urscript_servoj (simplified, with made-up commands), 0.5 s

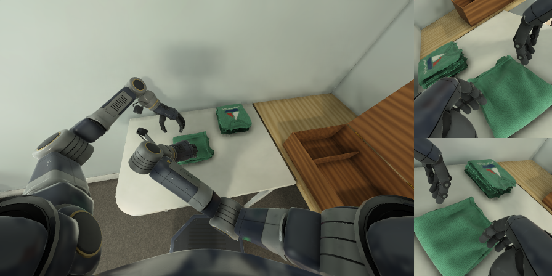R joints -62 37 1 81 -44 -115 97, 398 110 892, 16 13 -98, 63 -78 0, 60, tips 15 9 124, 22 84 126, 4 84 125, -13 85 122, -27 87 109. L joints 35 72 -77 54 106 -86 -66, 536 168 892, -21 -2 -98, -8 100 0, 59, tips 15 -10 124, 21 -84 125, 4 -84 125, -13 -84 121, -28 -87 109. Torso joints 568. Base. Head 0 54. Camera 108 1 1420, 58 0 -81, 0 -100 0
right: servoj([-1.0906, 0.6422, 0.0125, 1.4076, -0.7690, -2.0121, 1.6874])
right: rq_move(96)
right: set_thumb([0.015, 0.009, 0.124])
right: set_index([0.022, 0.084, 0.126])
right: set_middle([0.004, 0.084, 0.125])
right: set_ring([-0.013, 0.085, 0.122])
right: set_little([-0.027, 0.087, 0.109])
left: servoj([0.6169, 1.2494, -1.3442, 0.9483, 1.8493, -1.4942, -1.1537])
left: rq_move(98)
left: set_thumb([0.015, -0.010, 0.124])
left: set_index([0.021, -0.084, 0.125])
left: set_middle([0.004, -0.084, 0.125])
left: set_ring([-0.013, -0.084, 0.121])
left: set_little([-0.028, -0.087, 0.109])
set_torso([0.568])
set_base([0.000, 0.000, 0.0000])
set_head([-0.0001, 0.9430])

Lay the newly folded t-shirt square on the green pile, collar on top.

right: servoj([-1.0952, 0.6489, 0.0105, 1.3959, -0.7702, -2.0126, 1.6932])
right: rq_move(95)
right: set_index([0.021, 0.084, 0.126])
right: set_ring([-0.013, 0.084, 0.122])
left: servoj([0.6257, 1.2479, -1.3439, 0.9516, 1.8498, -1.4967, -1.1589])
set_base([0.005, -0.035, -0.1545])
set_head([-0.0019, 0.9428])
